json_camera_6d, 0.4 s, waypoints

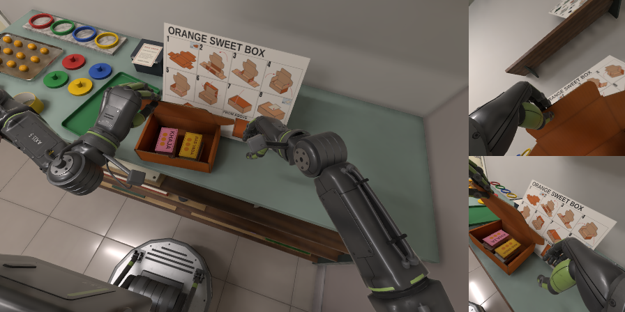R 37 -25 553, -41 39 83, -8 -92 39, 31, tips 15 24 124, 21 70 125, 4 70 125, -12 71 122, -28 72 109. L -190 -129 512, 26 -40 88, -26 85 46, 0, tips 16 -40 124, 22 -54 126, 4 -52 126, -13 -50 122, -27 -53 109. Base. Camera 1510, 6 -46 -89
{"right": {"position": [0.037, -0.025, 0.553], "rotation": [-0.909, -0.098, -0.405, -0.076, -0.917, 0.392], "gripper": 0.031, "thumb": [0.015, 0.024, 0.124], "index": [0.021, 0.070, 0.125], "middle": [0.004, 0.070, 0.125], "ring": [-0.012, 0.071, 0.122], "little": [-0.028, 0.072, 0.109]}, "left": {"position": [-0.190, -0.129, 0.512], "rotation": [0.930, 0.349, -0.118, -0.260, 0.848, 0.461], "gripper": 0.000, "thumb": [0.016, -0.040, 0.124], "index": [0.022, -0.054, 0.126], "middle": [0.004, -0.052, 0.126], "ring": [-0.013, -0.050, 0.122], "little": [-0.027, -0.053, 0.109]}, "base": [0.000, 0.000, 0.000]}

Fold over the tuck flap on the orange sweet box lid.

{"right": {"position": [0.026, -0.018, 0.566], "rotation": [-0.893, 0.178, -0.413, -0.332, -0.880, 0.340], "gripper": 0.031, "thumb": [0.015, 0.023, 0.124], "index": [0.021, 0.070, 0.125], "middle": [0.004, 0.070, 0.125], "ring": [-0.012, 0.071, 0.122], "little": [-0.028, 0.072, 0.109]}, "left": {"position": [-0.189, -0.137, 0.510], "rotation": [0.928, 0.351, -0.125, -0.274, 0.871, 0.407], "gripper": 0.000, "thumb": [0.018, -0.059, 0.116], "index": [0.020, -0.042, 0.122], "middle": [0.004, -0.049, 0.124], "ring": [-0.012, -0.045, 0.119], "little": [-0.026, -0.050, 0.109]}, "base": [0.000, 0.000, 0.000]}
